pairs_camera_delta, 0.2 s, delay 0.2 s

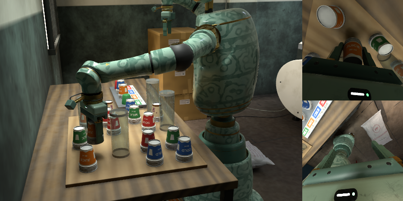R 95 -397 1803, 2 95 31, 26 -31 92, 110. L -187 119 1038, 2 95 31, -58 -24 78, 55. Base. Camera 519, -2 -95 -31

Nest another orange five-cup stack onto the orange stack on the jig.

R: position x=+0 y=+0 z=+0 | L: position x=+1 y=-97 z=+10 rotation rx=+0.2 ry=+3.5 rz=+0.9 grip=-2 | base forward=+0 left=+0 turn_left=+0.0
